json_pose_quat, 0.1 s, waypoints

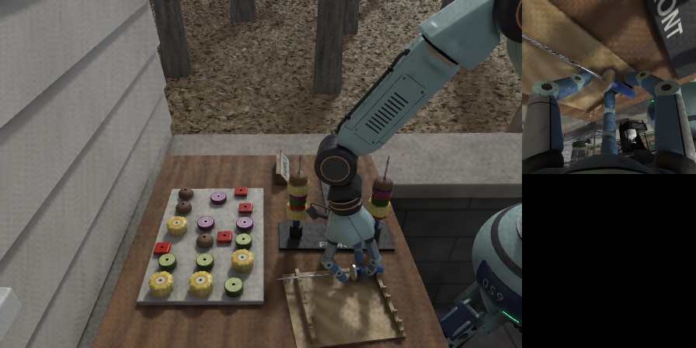R 337 -123 39, -17 22 -96, -98 8 19, 40, tips 0 -36 147, 29 17 147, -12 7 147. Base. Camera 724 313 656, -31 -76 -57, -92 38 -1
{"arm": {"position": [0.337, -0.123, 0.039], "rotation": [0.012, -0.664, 0.734, 0.142], "gripper": 0.040, "thumb": [0.000, -0.036, 0.147], "index": [0.029, 0.017, 0.147], "middle": [-0.012, 0.007, 0.147]}, "base": [0.000, 0.000, 0.000]}

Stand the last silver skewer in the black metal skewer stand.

{"arm": {"position": [0.338, -0.121, 0.033], "rotation": [0.014, -0.661, 0.737, 0.140], "index": [0.029, 0.016, 0.148]}, "base": [0.001, 0.000, 0.000]}
